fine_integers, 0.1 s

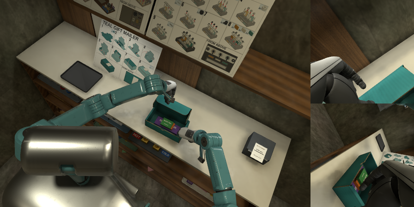R 525 -147 898, 38 2 -93, -6 100 0, 24, tips 15 19 124, 15 74 125, 6 43 74. L 596 3 1019, -2 -16 -99, -100 -5 3, 17, tips 15 -25 124, 15 -70 126, 6 -43 74. Base. Camera 21 -229 1945, 47 25 -85, 54 -84 5
52506,-14720,89837,-840,27533,123,2422,1469,1946,12439,1507,7425,12515,644,4311,7423,59614,316,101922,21862,-20652,1500,1683,1526,-2469,12449,1516,-6956,12570,622,-4349,7413,0,0,0

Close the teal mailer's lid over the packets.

51463,-18810,90835,-850,27554,129,2427,1485,1945,12441,1459,7411,12510,643,4316,7440,61586,640,101923,21690,-20365,500,1710,1494,-2426,12481,1507,-6930,12569,614,-4348,7423,-1,11,-1
